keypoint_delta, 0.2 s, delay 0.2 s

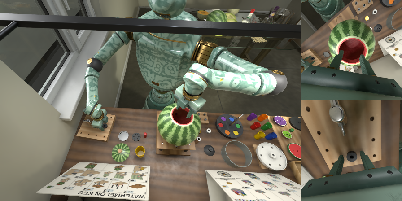R -297 824 364, -1 100 0, 16 0 99, 50. L 154 518 299, 0 100 -1, 65 -1 -76, 50. Base. Camera 877, 1 83 56, 100 -1 0

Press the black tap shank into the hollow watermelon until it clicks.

R500500500505499532494499467 L500500500
